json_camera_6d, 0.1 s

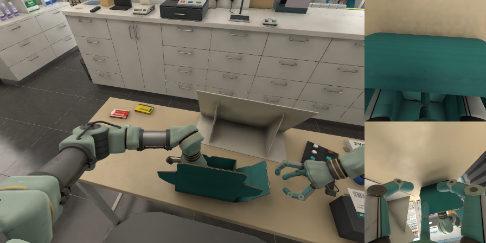R 359 213 643, -68 41 61, -66 3 -75, 52, tips 0 -34 136, 29 17 136, -29 17 136. L 58 229 713, 16 75 65, -36 -57 74, 0, tips 0 8 128, 6 -5 129, -7 -4 130. Base. Camera 669, 0 -70 -71
{"right": {"position": [0.359, 0.213, 0.643], "rotation": [0.324, 0.913, -0.250, -0.658, 0.027, -0.753], "gripper": 0.052, "thumb": [0.000, -0.034, 0.136], "index": [0.029, 0.017, 0.136], "middle": [-0.029, 0.017, 0.136]}, "left": {"position": [0.058, 0.229, 0.713], "rotation": [-0.920, 0.348, -0.178, -0.358, -0.567, 0.742], "gripper": 0.000, "thumb": [0.000, 0.008, 0.128], "index": [0.006, -0.005, 0.129], "middle": [-0.007, -0.004, 0.130]}, "base": [0.000, 0.000, 0.000]}

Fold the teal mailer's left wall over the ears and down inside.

{"right": {"position": [0.353, 0.225, 0.658], "rotation": [0.437, 0.893, -0.104, -0.588, 0.197, -0.784], "gripper": 0.052, "thumb": [0.000, -0.035, 0.136], "index": [0.029, 0.017, 0.136], "middle": [-0.029, 0.017, 0.136]}, "left": {"position": [0.058, 0.236, 0.716], "rotation": [-0.921, 0.346, -0.181, -0.357, -0.559, 0.748], "gripper": 0.000, "thumb": [0.000, 0.008, 0.130], "index": [0.004, -0.003, 0.129], "middle": [-0.005, -0.003, 0.129]}, "base": [0.000, 0.000, 0.000]}
